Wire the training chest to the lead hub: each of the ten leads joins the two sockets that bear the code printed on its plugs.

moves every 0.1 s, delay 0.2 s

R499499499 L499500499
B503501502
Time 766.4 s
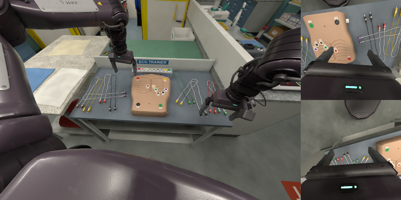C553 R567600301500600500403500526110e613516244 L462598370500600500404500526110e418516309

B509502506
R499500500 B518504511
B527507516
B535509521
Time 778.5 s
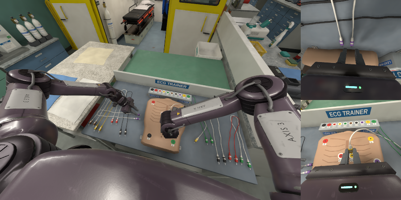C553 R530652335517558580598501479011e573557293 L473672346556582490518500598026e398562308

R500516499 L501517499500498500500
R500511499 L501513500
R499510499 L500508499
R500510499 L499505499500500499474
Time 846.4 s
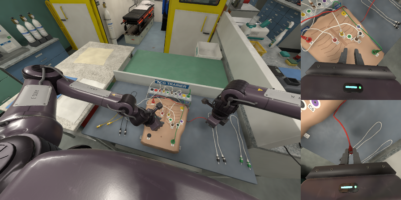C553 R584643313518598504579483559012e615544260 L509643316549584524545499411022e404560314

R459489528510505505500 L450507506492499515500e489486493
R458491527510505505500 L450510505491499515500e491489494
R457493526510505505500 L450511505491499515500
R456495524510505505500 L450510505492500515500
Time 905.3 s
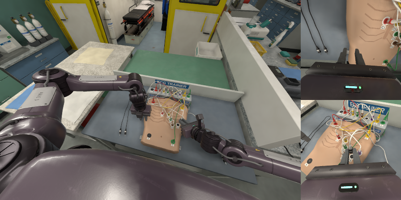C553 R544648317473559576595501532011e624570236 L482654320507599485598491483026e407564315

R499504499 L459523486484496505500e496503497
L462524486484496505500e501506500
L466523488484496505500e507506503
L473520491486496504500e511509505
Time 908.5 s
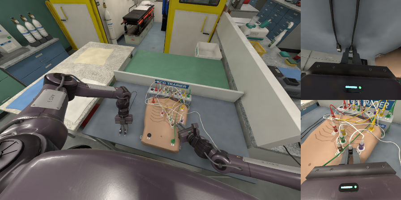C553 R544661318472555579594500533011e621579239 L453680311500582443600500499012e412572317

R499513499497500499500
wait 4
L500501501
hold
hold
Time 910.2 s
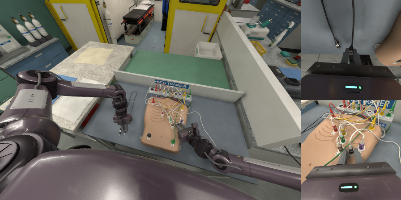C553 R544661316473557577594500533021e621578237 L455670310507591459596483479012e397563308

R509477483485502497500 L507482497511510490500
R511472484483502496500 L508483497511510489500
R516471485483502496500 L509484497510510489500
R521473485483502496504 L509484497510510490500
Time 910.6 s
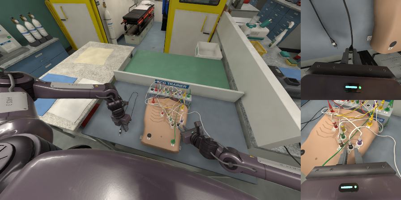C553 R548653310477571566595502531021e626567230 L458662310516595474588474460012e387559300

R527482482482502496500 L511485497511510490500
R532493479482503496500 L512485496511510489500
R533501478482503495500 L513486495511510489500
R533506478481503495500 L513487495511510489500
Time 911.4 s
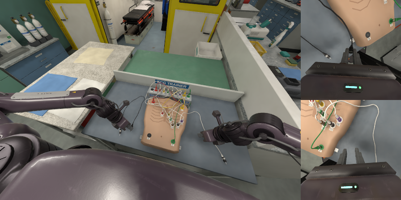C553 R573646292490597522597505522025e627556226 L470649307542591496559469426012e376557283

R530513479482502496500 L517494495511510490500
R529514479482503496500 L518495494511510490500
R529517480483503496500 L518498494511510489500
R528520480483502496500e496503523 L518499495511510489500
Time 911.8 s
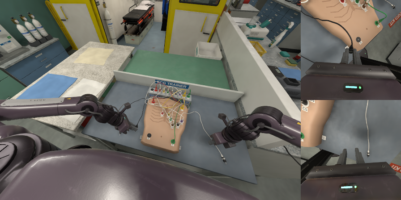C553 R587653283495600495598505517025e627557230 L478646305556583503542475413012e374557280

R527521481482502496500e494501529 L518501495511511489500
R526522483483502495500e491501535 L518502494511511489500e504505509
R523523484483502495500e488505537 L517503495511510489500
R520523485483502496500e485510538 L516505495511510489500
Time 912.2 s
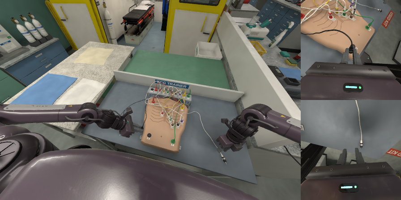C553 R600661275500595468599504512025e624557242 L487646302569572506524485404012e375559281

R516520488485502497500e483511536 L513508494509509491500
R511514492488501497500e483509532 L510509496508507492500e508510512
R505507496493500498500e488505520 L506509498505504495500e506509509
R500502498498500499500 L502509498
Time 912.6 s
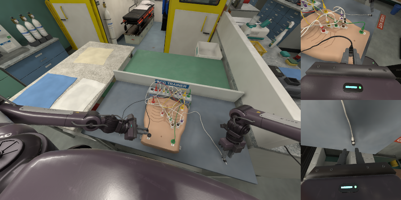C553 R609671269503584446600501508025e617561257 L494649300580560505509497400012e378563286

L500505498
hold
hold
hold
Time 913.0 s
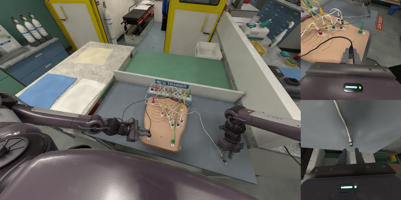C553 R610672268504582443600500508025e616562259 L495652300582557505506500400012e379565288

hold
hold
L498499499
hold
R499499499
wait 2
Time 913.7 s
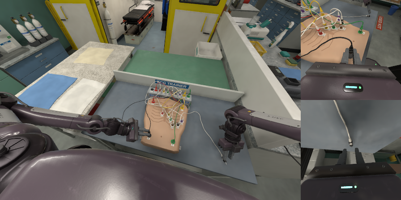C553 R610672268504582443600500508025e616562259 L495652300582557505506500400012e379564287

R500507498500494500500 L499508499
R501515496500490500500 L500515499
R500516497500493500500 L500515499
R499513499 L499511499
R498509500 L498509499
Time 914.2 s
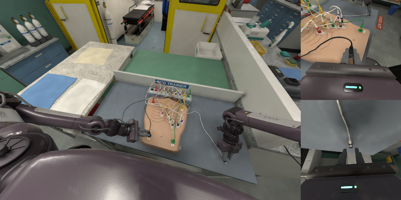C553 R610677267510582443599500517025e615564261 L495656300582557505506500400012e381567290

R499505499500500499474 L498513499
L499517499
L500515499
L499513499
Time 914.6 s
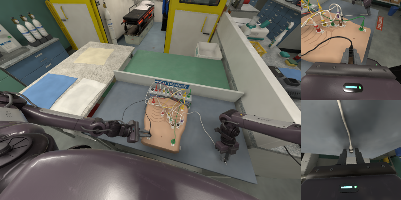C553 R610680268511582443598500518025e614566263 L496659300583556506506500400012e383569292

L499513499
L499514499
hold
hold
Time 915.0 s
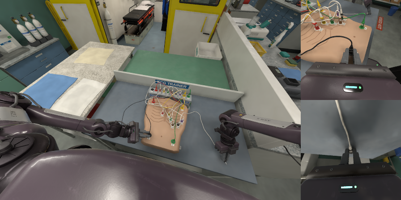C553 R610680268511582444598500518012e614567263 L496660301583555505506500400012e383570292

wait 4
R500500501
hold
hold
R500500500
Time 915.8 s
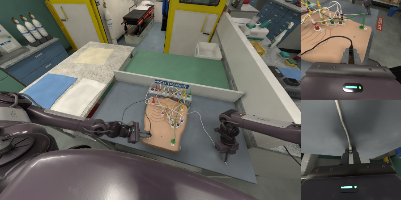C553 R610680268511582443598500518012e614567263 L496660301584554505506500400012e383570292

hold
R500498501501500500500 L499513499499500504510
R499491503505501500500 L499507499
R496481507509502500500 L499502499
R493470510512503500500 L499500499
R490462514513503500500
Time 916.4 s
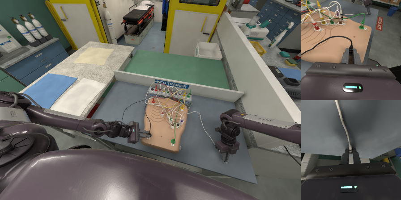C553 R610677269510585448599499517012e617562258 L495660300583556505506500400012e383569291

R487459519514503499500 L497499499
R485461522514503499500 L493499499
R483466527514503499500e504483487 L489496499497497503500
R481470531514503500500 L487492499493493507500
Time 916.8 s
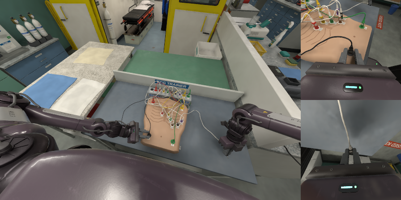C553 R605661276509594466599495512012e623553244 L495660300582557505506500400022e382568290

R480475535514503500500 L486488500490491509500
R478479537514503500500 L485485499489490510500
R477481538514503499500 L486483500489489510500
R477482538514503499500 L489481501489489510504
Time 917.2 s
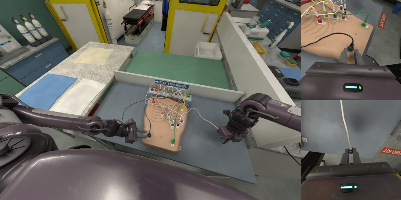C553 R597649291508599487600492506012e624548244 L489656300575566506517489402022e377563285

R477483539514503500500 L490480501489490510500
R477485539514503500500 L489481502489490511500
R476487540515503499500e491495519 L484486504488490511500
R476489540515503499500e490495520 L480492505488489510500
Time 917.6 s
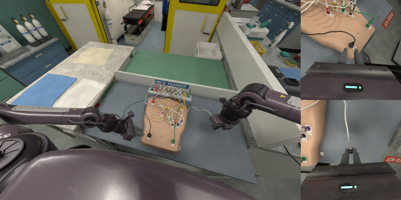C553 R588641309509599508600491499012e622547249 L485648300562578505536478409026e375559282

R476490540514503500500 L478498505489489510500
R476491540514503500500 L477502505489490511500
R476494541515503499500 L478506505488490511500
R476496541515503499500 L479508506488489510500
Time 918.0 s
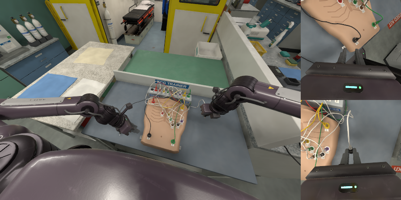C553 R578636327511595528599491492012e617545258 L476644303548588500554470421026e376557283

R475497541515503500500 L479509506489489510500
R475499541515503500500 L479510504489490510500
R476500541514503499500 L480511504489490510500
R476501540514503499500e477507525 L481512505489490511500e510498518
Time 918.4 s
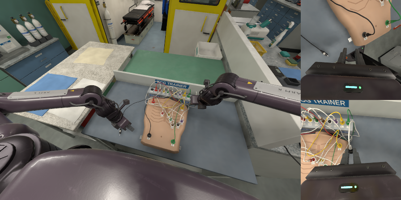C553 R567635346513587548599493486012e610548269 L467648305535593490571467437026e378557287

R475502541515503499500 L481513505489490511500
R476504540515503499500 L481513504489490510500
R478511537515503499500 L482514503489489510500
R481519532514503500500 L482515503489489511500
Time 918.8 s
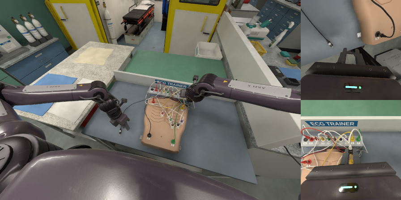C553 R557636364517574565598495479012e599552280 L459653308522595478584471455026e383557294

R488530520512502500500 L483516504489490511500
R495536509510501499500 L485517504489490510500
R499529504506501499500 L486518502489490510500
R501519503 L487518502489490510500
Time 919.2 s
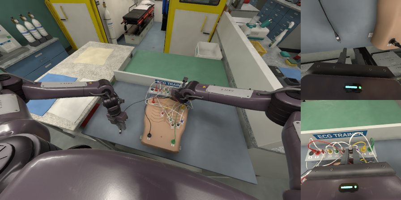C553 R550646376521560577597499474012e590562285 L452660310511593465594479475026e390560301

R503510506 L488517502489489510500
R503506509 L489516502489489510500
R502506507 L491515501491491509500e525506519
R500507503e493502503 L493512501493494507500e523501516
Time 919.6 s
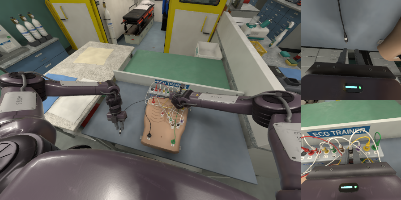C553 R551654379522557579596500474012e586565287 L446668311504586450599491494026e398565309

R500504506 L496506501496497504500
R500500511501500500500 L498502499499499501500
R499499508 L499500499
R499498503
